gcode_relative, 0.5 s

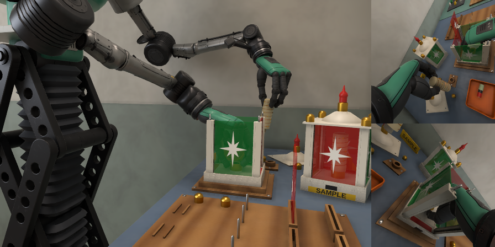R 420 77 852, 20 -13 -97, 98 6 19, 25, tips 15 27 124, 24 67 125, 6 66 126, -10 42 56, -22 42 51. L 483 278 981, -2 1 -100, -70 71 2, 23, tips 15 -27 124, 24 -66 125, 6 -65 125, -10 -42 56, -22 -41 51. Base. Camera 523 -604 1028, -31 94 -13, 95 31 0

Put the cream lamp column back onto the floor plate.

T1 G91 G1 X0.9 Y0.4 Z56.9 A0.1 B-0.1 C-3.0 S33.5
T1 M100 (thumb) 0.0 -1.9 0.4
T1 M100 (index) 0.0 1.5 0.2
T1 M100 (middle) 0.0 4.4 0.1
T1 M100 (ring) 0.6 -0.9 7.1
T1 M100 (little) -0.3 -1.3 5.2
T2 G91 G1 X0.0 Y0.0 Z0.0 A0.0 B0.0 C0.0 S8.0
